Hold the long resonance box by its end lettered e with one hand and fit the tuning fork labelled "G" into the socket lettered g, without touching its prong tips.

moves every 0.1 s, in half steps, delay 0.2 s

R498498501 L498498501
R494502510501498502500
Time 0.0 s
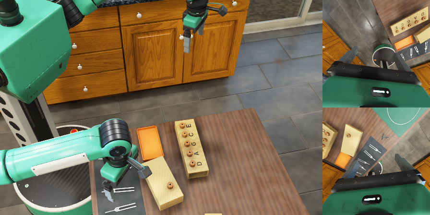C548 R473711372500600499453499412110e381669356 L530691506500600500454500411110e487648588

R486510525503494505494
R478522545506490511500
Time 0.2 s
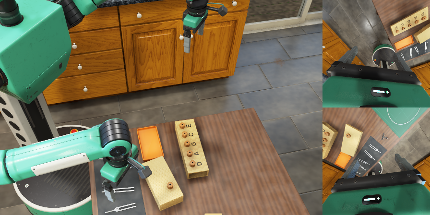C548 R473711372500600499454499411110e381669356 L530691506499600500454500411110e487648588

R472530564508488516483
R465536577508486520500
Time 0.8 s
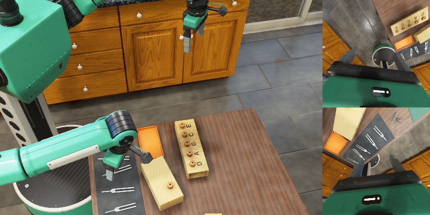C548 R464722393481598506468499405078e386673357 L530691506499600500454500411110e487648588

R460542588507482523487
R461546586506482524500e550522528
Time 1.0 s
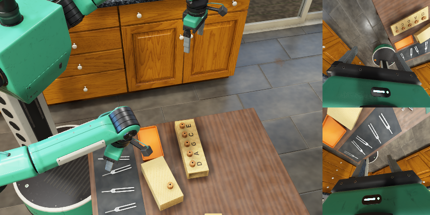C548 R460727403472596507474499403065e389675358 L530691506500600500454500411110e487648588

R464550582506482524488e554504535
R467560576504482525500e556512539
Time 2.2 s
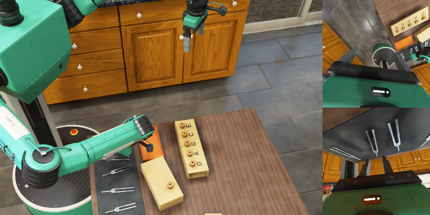C548 R447770433436576498504500400035e415697377 L530691506499600500454500411110e487648588

hold
hold
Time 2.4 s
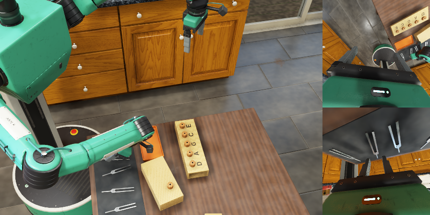C548 R447771433436577498504500400035e415698378 L530691506499600500454500411110e487648588

hold
hold
R497496499
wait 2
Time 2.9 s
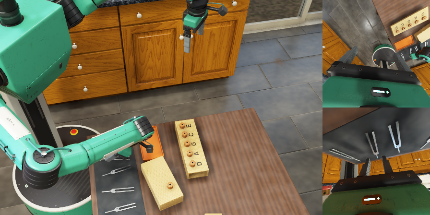C548 R447771433436577498504500400035e415698377 L530691506499600500454500411110e487648588

R496498500500500500497
R497500499500500500497
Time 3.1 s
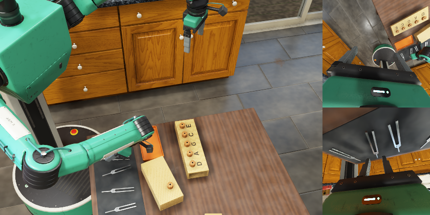C548 R447771433436577498504500400035e415698377 L530691506499600500454500411110e487648588

R499502498
R500504500
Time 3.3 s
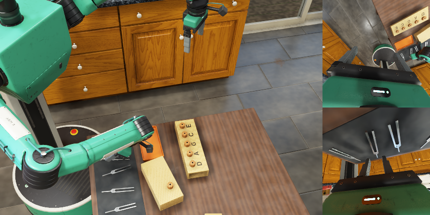C548 R447771433436577498504500400033e415698377 L530691506499600500454500411110e487648588

R502506499500500500497
R502506499
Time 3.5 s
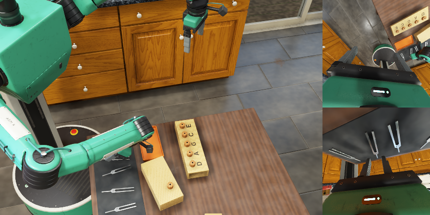C548 R447771433436577498504500400032e415698377 L530691506499600500454500411110e487648588

R500506500
R500504500
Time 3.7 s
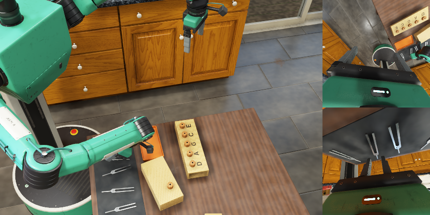C548 R448772433436576498504500400029e415699378 L530691506499600500454500411110e487648588

R500502500
R499502498
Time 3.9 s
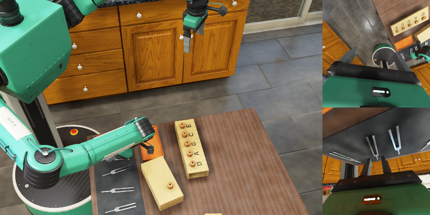C548 R448773433436576498504500400029e415699378 L530691506499600500454500411110e487648588

R497504499
R497504499
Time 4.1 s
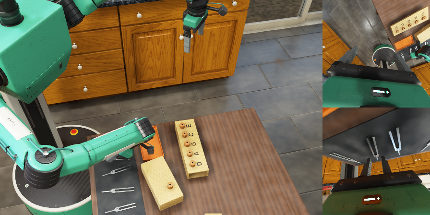C548 R448773433436576498504500400029e415700378 L530691506499600500454500411110e487648588

R497504499
hold
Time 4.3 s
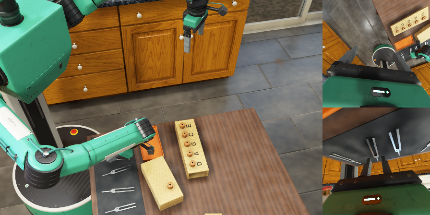C548 R448774433436576498504500400029e415700378 L530691506499600500454500411110e487648588

R498502501
R498504501
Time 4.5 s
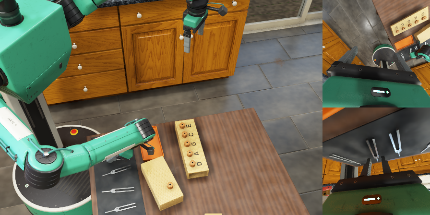C548 R448774433436576498504500400029e415700378 L530691506499600500454500411110e487648588

R497504499
R497502499e505496504
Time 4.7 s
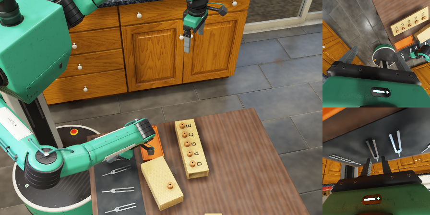C548 R448775433436577498504500400029e415700379 L530691506499600500454500411110e487648588

R497502499
R497502499
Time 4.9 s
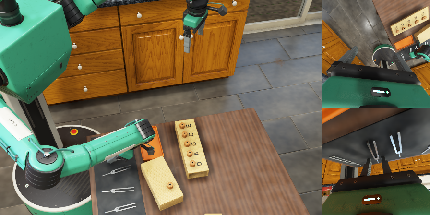C548 R448775433436577497504500400029e415701379 L530691506499600500454500411110e487648588

R497504499
R497498499
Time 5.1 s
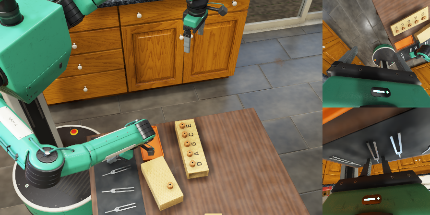C548 R448776433436577498504500400029e416700379 L530691506499600500454500411110e487648588

hold
hold
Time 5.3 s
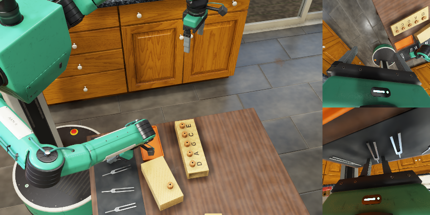C548 R448776433436576497504500400030e416700379 L530691506500600500454500411110e487648588

hold
hold
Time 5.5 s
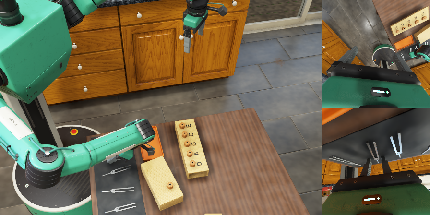C548 R448776433436576498504500400029e416700379 L530691506499600500454500411110e487648588

hold
R497500499500500500470
hold
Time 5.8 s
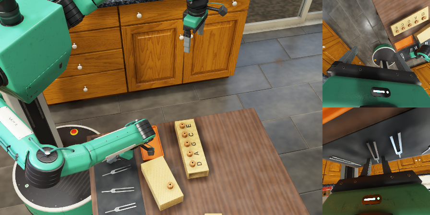C548 R448775433436577498504500400029e416700379 L530691506499600500454500411110e487648588

hold
hold
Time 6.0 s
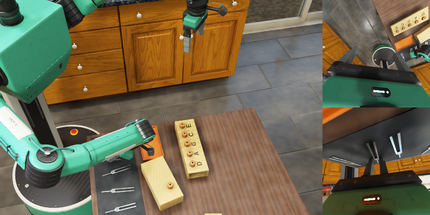C548 R448776433436576497504500400015e416700379 L530691506499600500454500411110e487648588

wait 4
R497482499 L495504496500502500500
R497464499499500498500 L495510491499506498500
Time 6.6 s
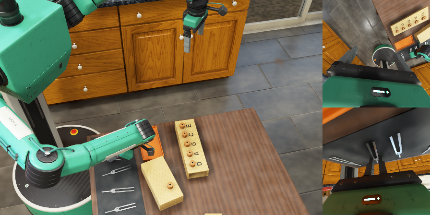C548 R448776433436576497504500400014e416700379 L530691506499600500454500411110e487648588

R497448499500498491500 L494516485499508498500
R497440499501496484500 L493522481499510498500
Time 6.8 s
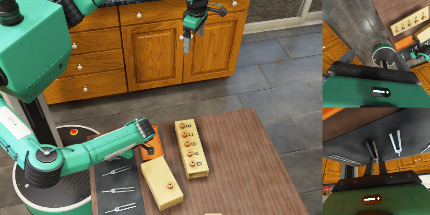C548 R448773433436577497504500400014e416699379 L530692506499600500452500412110e487648588

R500434500503494476500 L493530477499512498500
R503434501502494470500 L493534474498516496500
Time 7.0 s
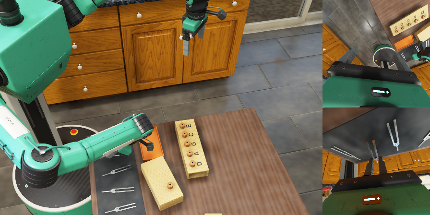C548 R448767433439579497505500400014e415696377 L529694504500600500449500414110e488649587

R512436501503494467500e474450475 L493538470498518496500
R522440502503492467500e480452483 L491544466498518496500
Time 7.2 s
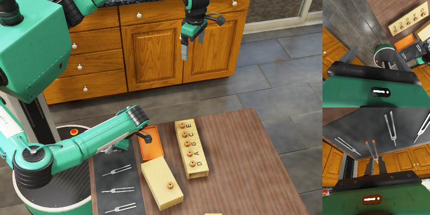C548 R448760433448585496508500400014e412691374 L529698501501600499445500417110e489650586

R535448502503492467500 L493546465498520496500
R545456504505494466500 L494548467496520497500
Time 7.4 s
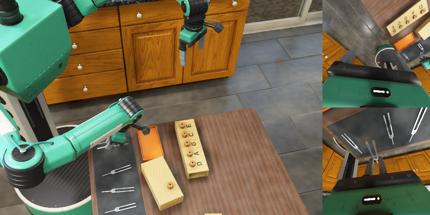C548 R450753434460591496511500401014e409685371 L528702498502600499439500421110e490652585

R553466506505494466500 L491546466496520497500
R558474508505492466500 L491544466495520496500e510516477
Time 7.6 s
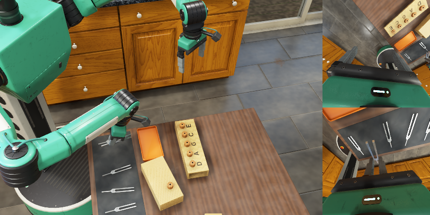C548 R455748434472596496514500401014e407681370 L528708494503600498433500426110e491654583

R561484509507492465500 L491544466495520496500e509514475
R563490508507492465500 L491544466496520497500
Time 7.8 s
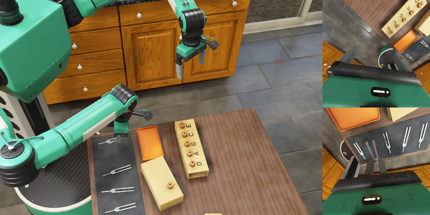C548 R461744435485599497516500401014e406679369 L527714490504600496427500431110e493656581

R565492507507492465500 L491544466496520497500
R565492509507494465500 L491546466496520497500
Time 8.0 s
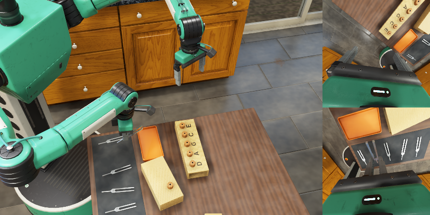C548 R469743436498600499519500402014e405678369 L527719486505600494422500437110e494657579

R565494509508494467500 L492546468496518497500
R565494509509492466500e499514498 L492546468496518497500
